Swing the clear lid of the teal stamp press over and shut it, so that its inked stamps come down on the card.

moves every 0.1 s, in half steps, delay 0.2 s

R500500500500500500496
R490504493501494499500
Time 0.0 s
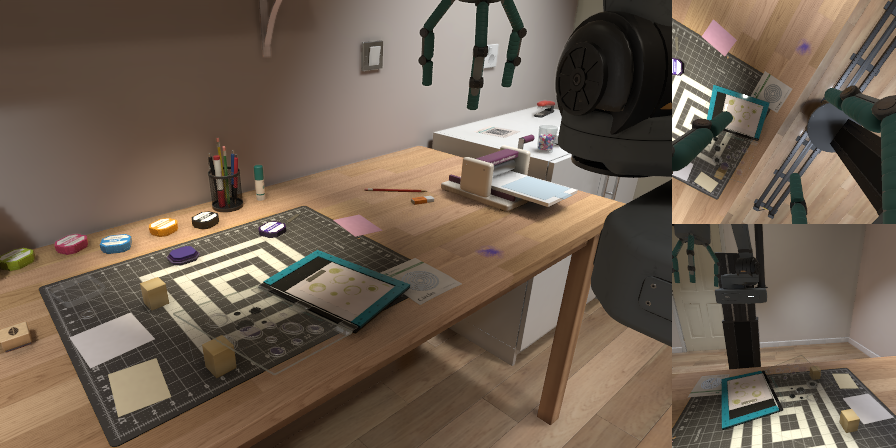C524 R552533447501599514593494536128e562445381

R476510484501482496492
R459516476501472496500
R449520468501466493494
R447522463503464492500
R445524461504462493494
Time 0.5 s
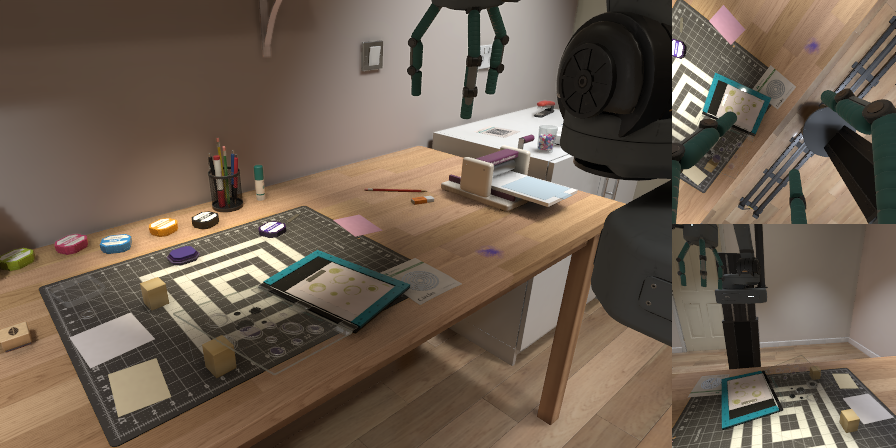C524 R543537441503599515583489555114e560445378

R444526460504462493500
R442528458503462492495
R442530458503464492500
R442530456503464492495
R444530454503462492500
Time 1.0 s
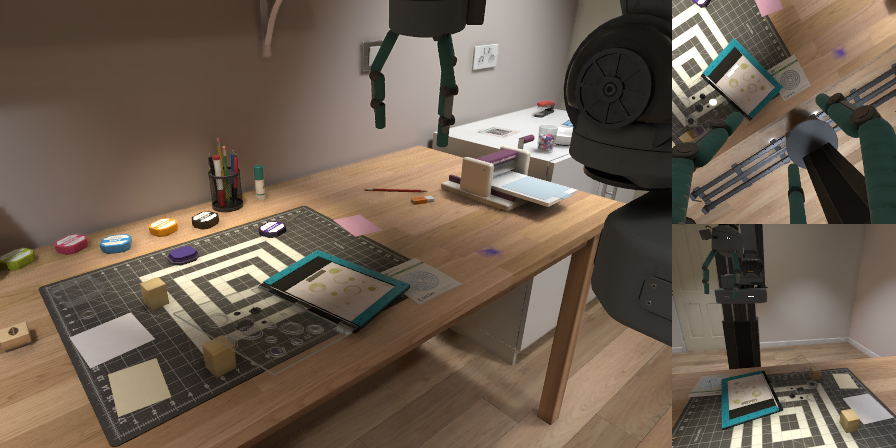C524 R529544432504598519561482577106e554446372

R442532453504462493494
R444534454506464492500
R442534453504464490494
R442534453504464490500
R444536454504464490495
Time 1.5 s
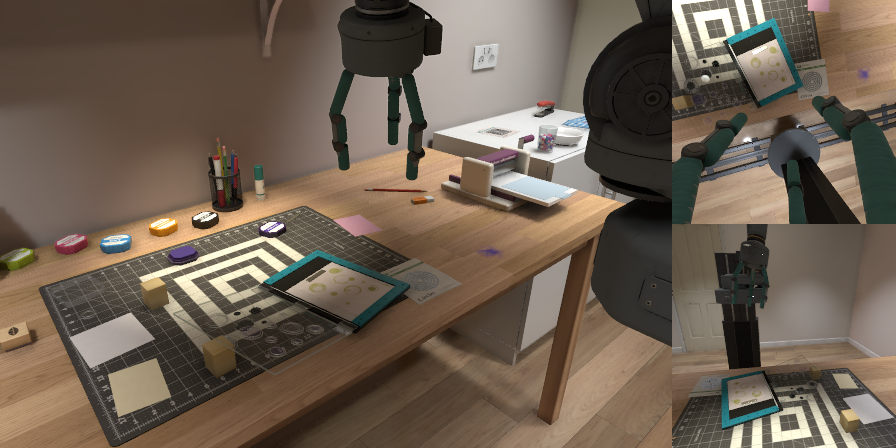C524 R514553419506597525529475592093e545448367

R447536454504464490500
R447536454504464487495
R447536454504464487500
R448538456504464487494
R450538457506464489500
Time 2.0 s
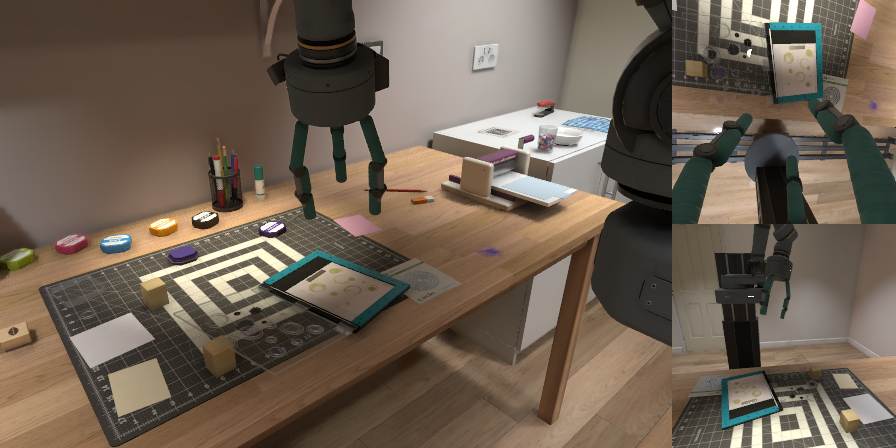C524 R498564406508595532490469595082e533454362

R451538458506464489495
R454538459506466486500
R455538460506466486495
R457538461506466486500
R459538464506466483495
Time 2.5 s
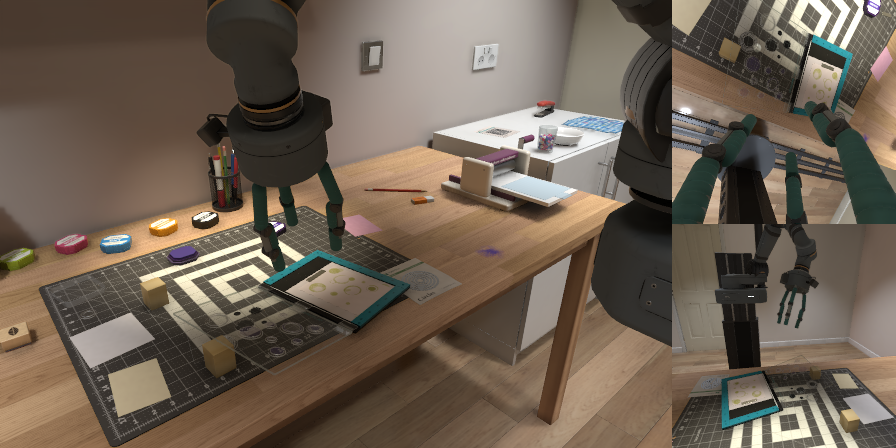C524 R485574395509592539456468584070e520463355

R461538466506466483500
R464538469506466483495
R466536469506466483500
R469536471506468483494
R471538476506468480500
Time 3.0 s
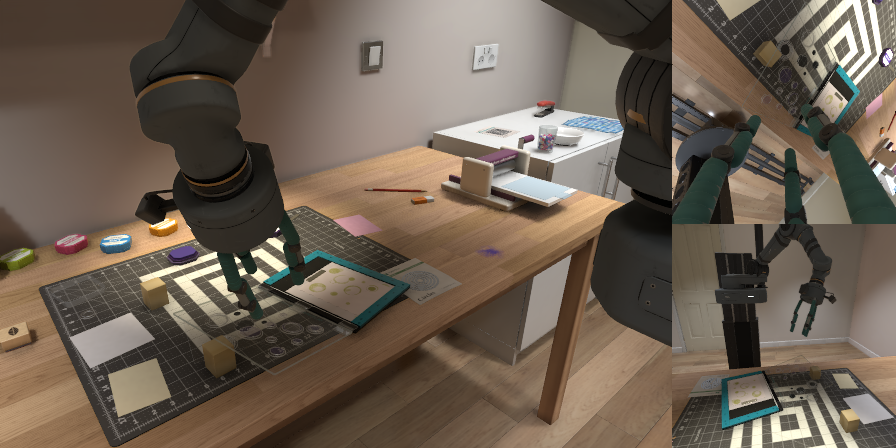C524 R476583387511588547430473566061e508475347

R473538479506468480495
R476536481506468480500
R480534483506468480495
R483534486507470479500
R486534489506470477500
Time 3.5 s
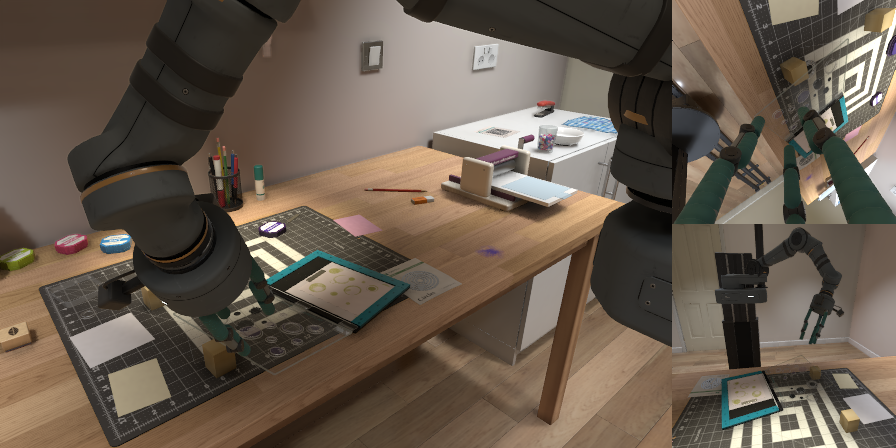C524 R469594380512582556408488538048e500489340

R490534493506470477500
R493532496507472476500
R496528499506476477500
R499522501504480482500
R500514503503486489500
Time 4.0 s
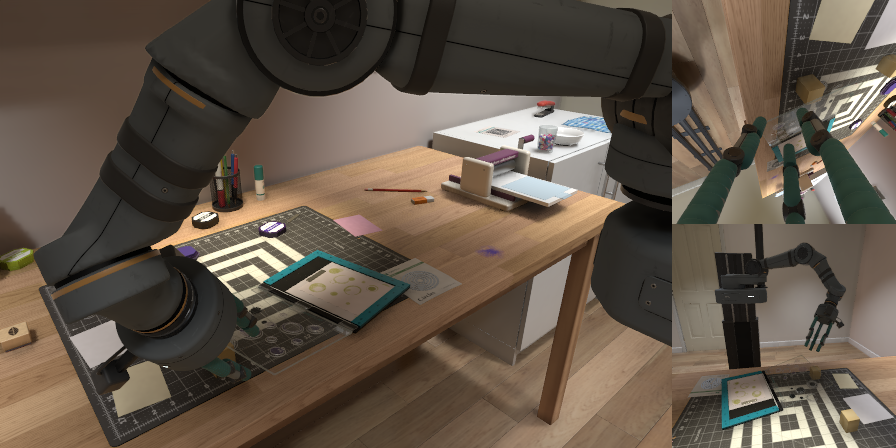C524 R467602379515576563401506516048e496503335

hold
R500500500
hold
hold
R506508509
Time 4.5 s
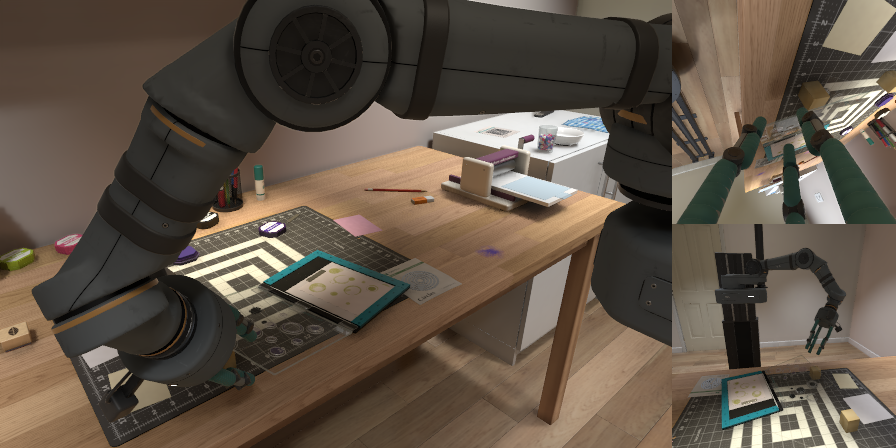C524 R467604379514574565401511509048e496506335

R515520521
R518532533
R512536535499500501500
R508532531
R507522524
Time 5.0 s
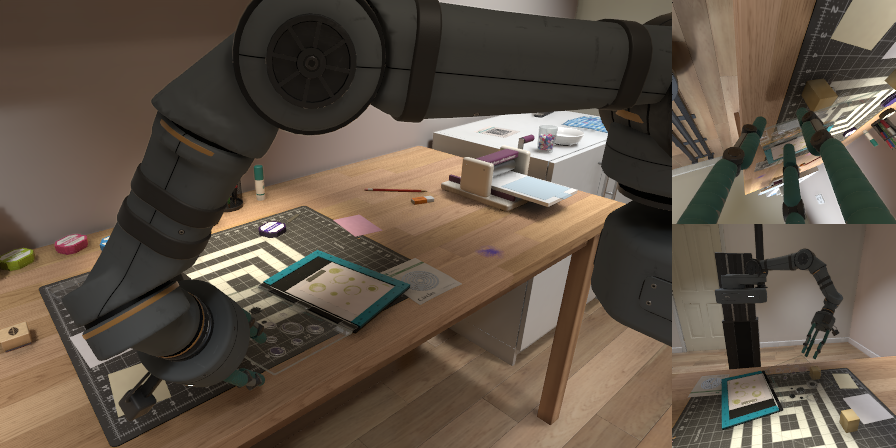C524 R470610385514575565401511509048e495508339

R507504516499500501500
R506480511496500504500
R507462510493500507500
R510454513490500510497
R515448519489500511500
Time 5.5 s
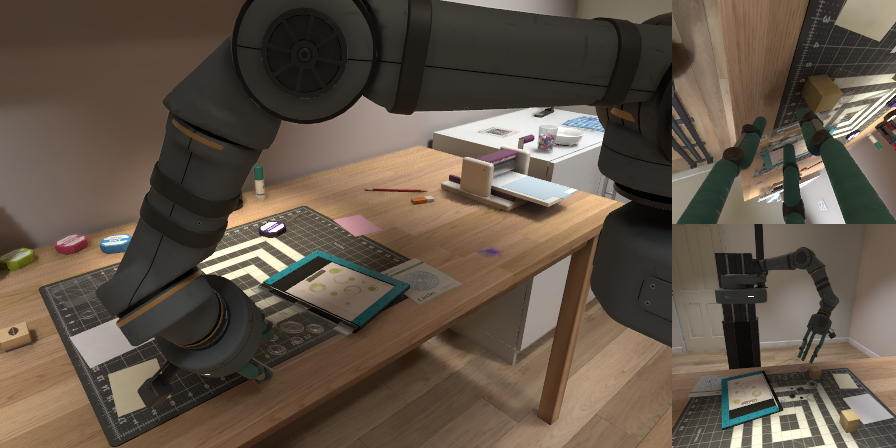C524 R471608390512577563401508509048e496502343

R520440526486500514490
R528436534481500515500
R536436543480502517488
R545440551480502517500
R548444557480502517488
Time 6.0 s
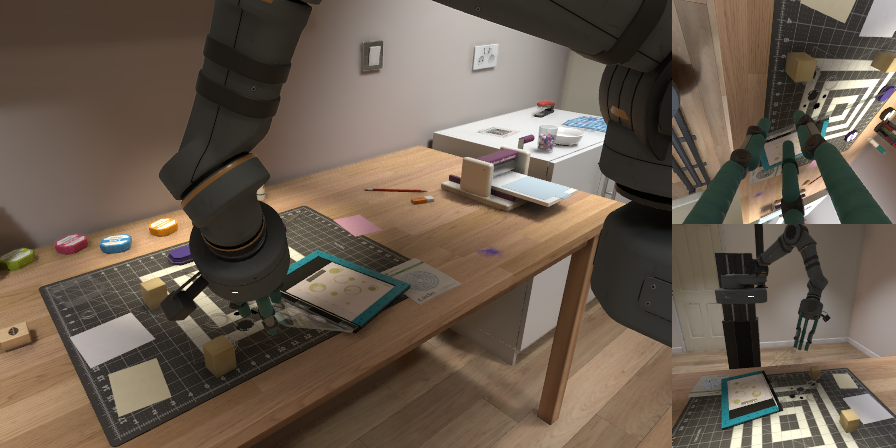C524 R477592396498586550400494507035e506477354

R550452560480502517500e577434564
R552460561479502518493e580448564
R553468563479500518500
R556476568477500517500
R556486571477500517500
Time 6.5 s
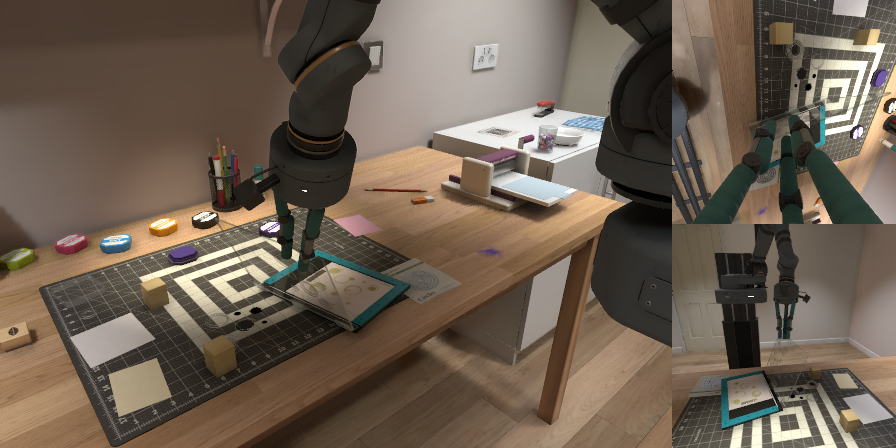C524 R491579413480593531403476510021e527460371

R554494570477502517511
R550502560479502518500
R546510556477500520522
R545518554477500520500
R545528557476500518521
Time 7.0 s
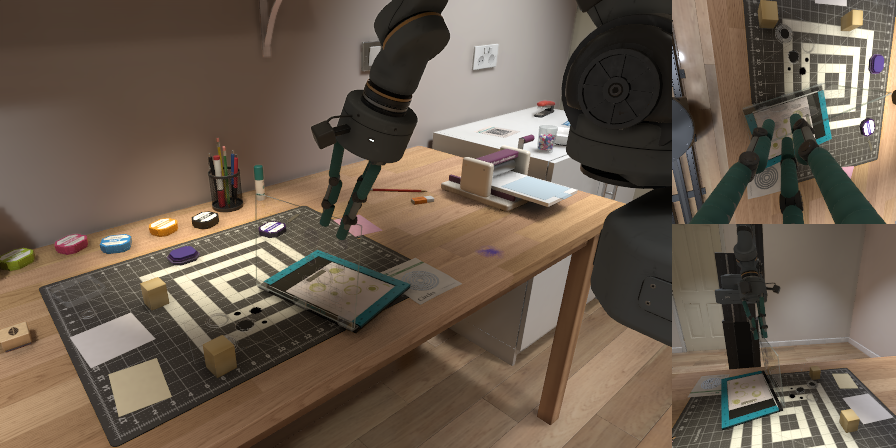C524 R504578428466593514408464516033e542457396

R543538556476500518500
R539546551477500520513
R535552541479500518500
R531558537479500518510e550576599
R525558531479500515500e543582584
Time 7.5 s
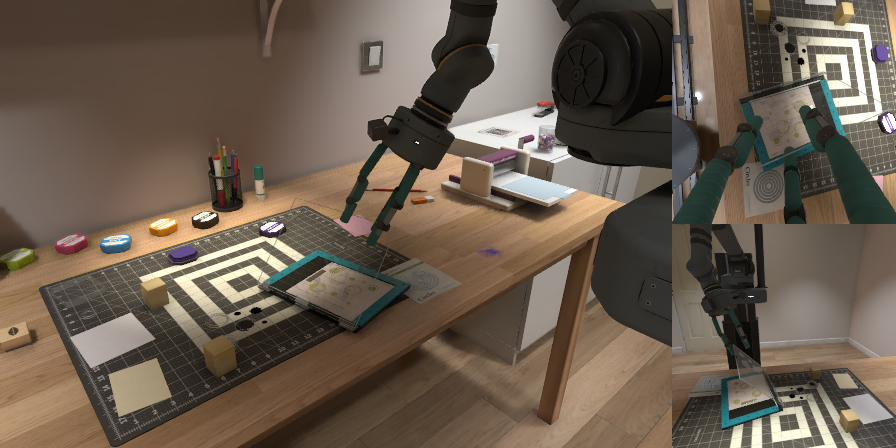C524 R516591443449586492416452526065e555469428

R521554524481500513500e537576573
R517550520486500511500
R513548516486500511500
R510542513487500510500
R507536510491500508500
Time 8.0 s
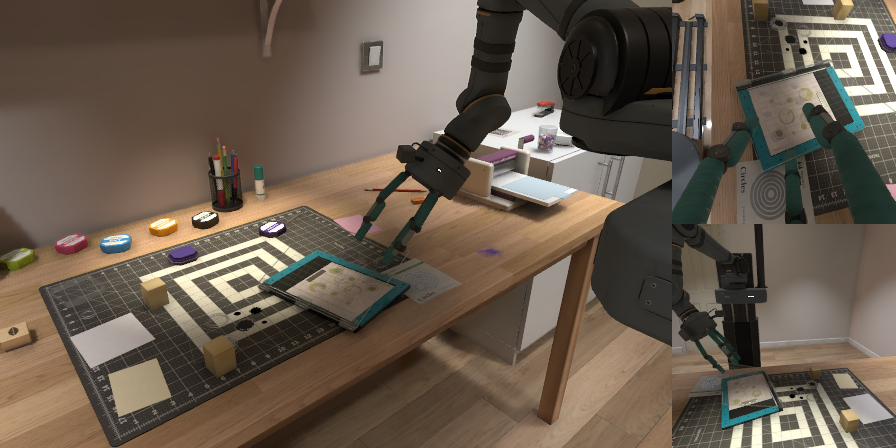C524 R521603449439577479422447533068e566490448

R504524504496500504500
R500510500
hold
R499500499
hold
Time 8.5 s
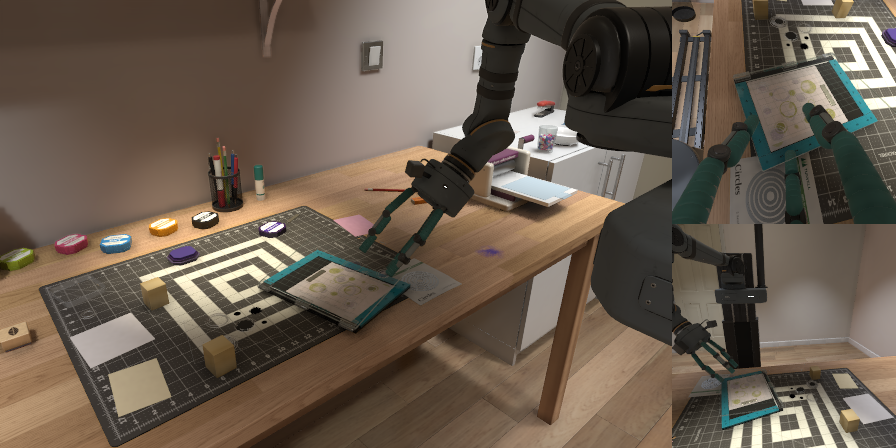C524 R522609451436573476424446535068e569498453

R500506503
R501514507
R506518514
R508516517
R510514513
